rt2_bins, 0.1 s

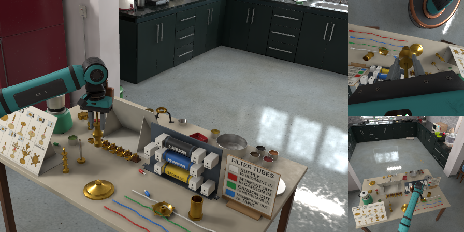R 445 -201 439, 0 0 -100, -54 84 0, 31. Base. Camera -327 -1275 1173, 66 59 -46, 68 -73 5

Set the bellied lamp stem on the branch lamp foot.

0 128 128 128 128 128 128 206 129 150 125
